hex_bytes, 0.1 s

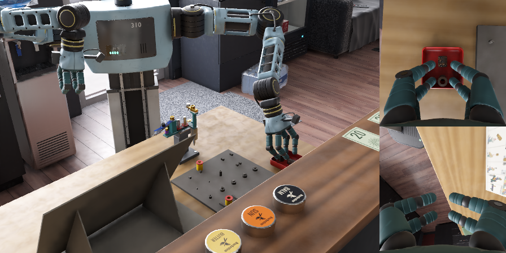R -358 519 1124, -19 98 -8, 40 0 -92, 18, tips 19 -17 109, 19 17 109, -19 17 109, -19 -17 109. L 289 780 1189, 29 91 -30, -72 0 -69, 27, tips 19 22 131, 19 -21 131, -19 -21 131, -19 21 131. Base. Camera 1639, -1 49 87, 100 3 0

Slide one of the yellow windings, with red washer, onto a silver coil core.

800800800800800800D5E8008008008008008008008008008008008008038017F3800800800C2A800800800800800800800800800800800800800800800
